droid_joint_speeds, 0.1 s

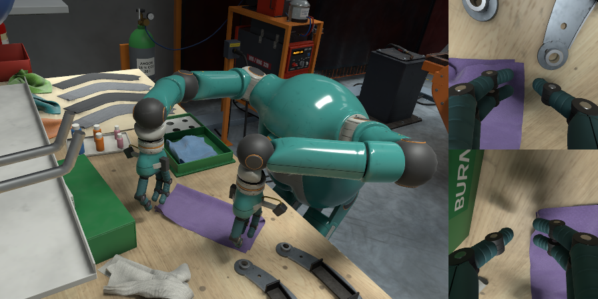R joints 128 26 -76 46 -81 94 24, 627 28 53, 3 7 -100, -91 -41 -5, 23, tips 0 -21 146, 12 20 147, -12 20 147. L joints 132 78 -95 98 -66 86 70, 518 248 53, -4 -5 -100, 91 42 -6, 23, tips 0 20 146, 12 -20 147, -12 -20 147. Torso joints 375. Base. Camera 978 697 654, -56 -66 -51, -79 61 7

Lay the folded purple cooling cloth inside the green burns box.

[0.06, 0.05, 0.02, 0.09, 0.03, 0.06, 0.22, 0.78, 0.000, 0.000, 0.000, 0.000, 0.000, 0.000, 0.000, 0.000, 0.000, 0.07, -0.05, 0.05, -0.06, 0.01, 0.14, -0.12, 0.78, 0.000, 0.010, 0.000, 0.000, -0.014, 0.000, 0.000, 0.000, 0.000, 0.000, 0.000, 0.000, 0.00]
